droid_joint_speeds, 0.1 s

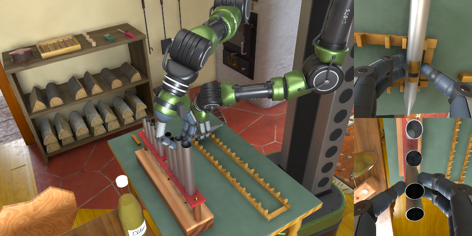R joints -46 55 41 -20 -66 -144, 604 279 283, -7 -2 -100, -97 -24 7, 16, tips 0 -17 144, 12 16 146, -12 16 146. L joints -28 -1 85 42 -60 112, 419 -39 28, 1 -10 -99, 14 -98 10, 19, tips 0 19 145, 12 -17 147, -12 -18 147. Torso joints 629. Base. Camera 781 863 767, -24 -79 -56, -93 35 -8

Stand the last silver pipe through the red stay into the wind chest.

[0.00, -0.01, -0.08, -0.02, 0.08, 0.04, 0.99, 0.000, 0.000, 0.000, 0.000, 0.000, 0.000, 0.000, 0.000, 0.000, 0.00, -0.02, 0.10, -0.03, -0.06, 0.06, 0.97, 0.000, -0.024, -0.026, 0.000, 0.035, -0.021, 0.000, 0.046, -0.016, 0.000, 0.000, 0.000, 0.00]
